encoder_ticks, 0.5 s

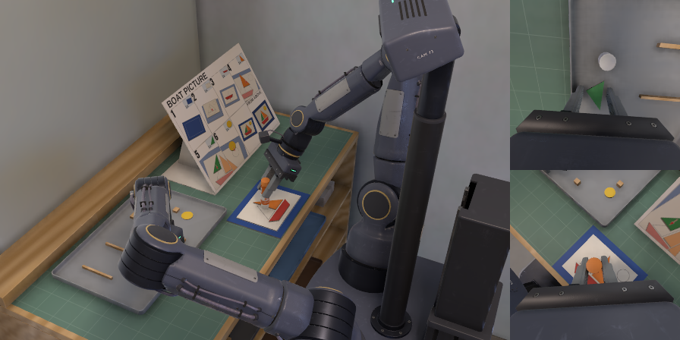R joints 10 5 -4 129 17 27 99, 389 -223 78, 36 35 -86, 74 -67 4, 23. L joints 11 57 46 85 -60 73 -36, 519 76 16, 0 0 -100, 100 1 0, 43. Torso joints 448. Base. Camera -156 877 1053, 37 -71 -60, -89 -45 -1
2163,2103,1999,3516,2240,2353,3177,23,2173,2699,2571,3021,1363,2878,1637,43,448,0,0,2048

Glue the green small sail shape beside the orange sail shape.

2168,2118,2004,3533,2266,2320,3149,0,2175,2701,2571,3020,1364,2875,1635,27,447,0,0,2048
